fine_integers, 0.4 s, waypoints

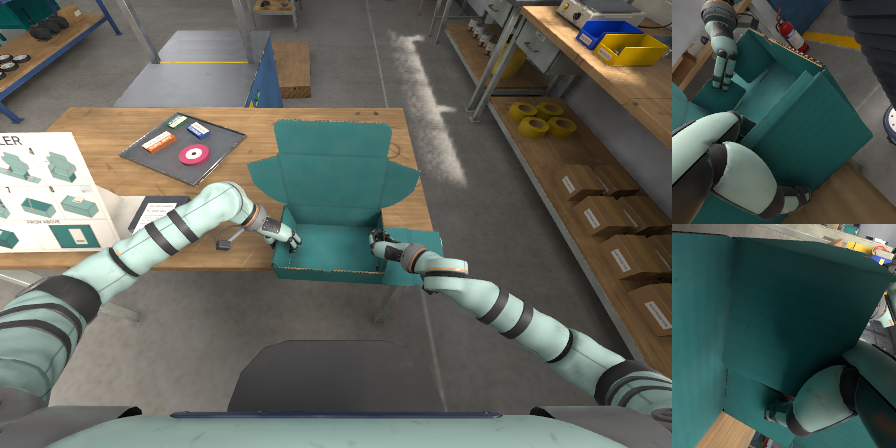R 432 -114 854, 87 -1 -49, 2 100 0, 0, tips 10 31 104, 17 40 105, 2 41 103. L 408 133 827, 0 -1 -100, 5 100 -1, 20, tips 13 -23 104, 18 -56 105, 4 -56 105. Base. Head 0 52. Camera 105 0 1403, 55 0 -84, 0 -100 0
43180,-11393,85448,188,20876,-83,0,1005,3096,10381,1746,3973,10470,200,4071,10345,40832,13320,82723,-816,-31398,88,1991,1280,-2347,10417,1765,-5584,10495,352,-5612,10491,0,0,0,4,9082

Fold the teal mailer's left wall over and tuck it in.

43377,-11479,85022,176,20694,-78,0,1787,6472,8404,1461,1586,8975,442,3066,9812,40874,13368,82676,-809,-31407,177,0,1531,-4697,9573,1716,-3961,10008,353,-4696,10201,5,-36,10,-22,9054
